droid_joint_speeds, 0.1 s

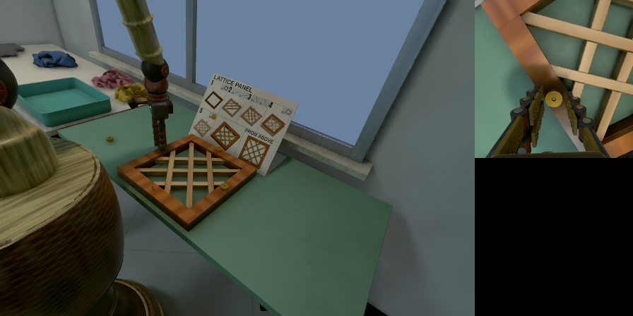R joints -6 10 44 104 -1 21 41, 466 46 65, 0 0 -100, -57 -82 0, 33. Torso joints 249. Base. Camera -67 -546 567, 73 37 -57, 52 -85 12

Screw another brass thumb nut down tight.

[0.00, 0.00, -0.01, 0.00, 0.02, 0.00, -2.18, 0.75, 0.000, 0.000, 0.000, 0.00]
